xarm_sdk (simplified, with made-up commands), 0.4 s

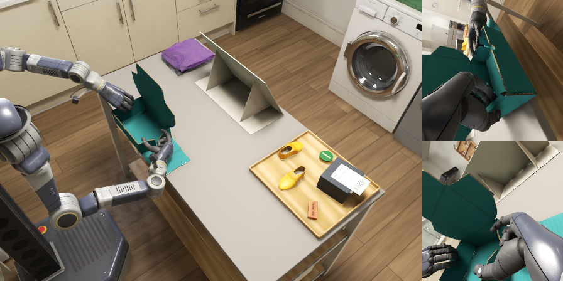R 499 -119 64, 1 100 -5, 100 -2 -5, 47, tips 22 4 124, 21 89 126, 6 44 74, -10 40 65, -22 40 58. L 487 98 62, 52 9 -85, -18 98 0, 11, tips 14 -34 124, 21 -59 124, 5 -59 125, -13 -57 122, -27 -58 109. Base. Camera 142 -994 1111, 38 53 -76, 81 -59 0
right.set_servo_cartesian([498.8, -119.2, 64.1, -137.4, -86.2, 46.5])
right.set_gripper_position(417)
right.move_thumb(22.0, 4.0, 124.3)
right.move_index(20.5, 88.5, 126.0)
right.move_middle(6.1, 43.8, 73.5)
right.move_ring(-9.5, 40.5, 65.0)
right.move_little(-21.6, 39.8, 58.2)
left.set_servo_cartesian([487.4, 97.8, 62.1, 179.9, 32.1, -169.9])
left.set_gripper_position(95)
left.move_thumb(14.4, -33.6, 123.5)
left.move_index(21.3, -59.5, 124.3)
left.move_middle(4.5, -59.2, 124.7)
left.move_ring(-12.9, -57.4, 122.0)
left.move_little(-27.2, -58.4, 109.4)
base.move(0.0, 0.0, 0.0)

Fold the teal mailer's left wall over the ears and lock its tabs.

right.set_servo_cartesian([498.3, -118.8, 53.4, -129.8, -84.9, 39.2])
right.set_gripper_position(434)
right.move_thumb(15.3, 3.7, 124.8)
right.move_index(15.1, 89.8, 125.6)
right.move_middle(6.1, 43.8, 73.7)
right.move_ring(-9.5, 40.5, 64.8)
right.move_little(-21.3, 39.4, 57.6)
left.set_servo_cartesian([487.9, 96.4, 61.6, 179.9, 32.0, -169.9])
left.set_gripper_position(2)
left.move_thumb(16.6, -45.7, 119.7)
left.move_index(21.0, -55.5, 123.0)
left.move_middle(4.3, -55.0, 122.9)
left.move_ring(-11.8, -53.2, 120.0)
left.move_little(-25.1, -52.7, 107.4)
base.move(0.0, 0.1, 0.0)
